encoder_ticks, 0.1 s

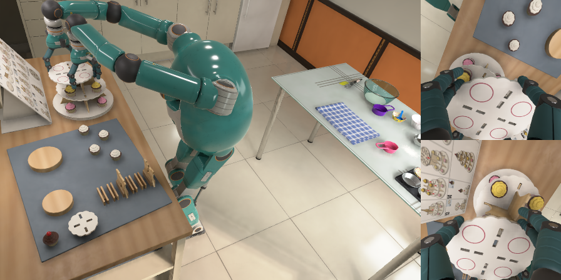R joints 93 65 -57 81 -87 104 10, 543 -286 212, 2 0 -100, -88 -47 -2, 96, tips 0 -57 145, 12 56 147, -12 56 147. L joints 120 7 -74 50 -78 97 103, 464 -155 212, 1 3 -100, 83 56 2, 96, tips 0 57 146, 12 -56 147, -12 -56 146. Torso joints 468. Base. Camera 493 1014 981, -36 -63 -69, -92 37 13
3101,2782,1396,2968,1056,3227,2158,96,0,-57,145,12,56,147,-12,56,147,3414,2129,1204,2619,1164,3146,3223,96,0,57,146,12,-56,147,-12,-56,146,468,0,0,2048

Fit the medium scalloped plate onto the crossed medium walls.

3102,2779,1398,2981,1064,3227,2154,81,0,-46,146,12,56,147,-12,43,148,3418,2120,1205,2602,1162,3142,3208,81,0,48,147,12,-55,146,-12,-42,148,468,-3,-8,2040
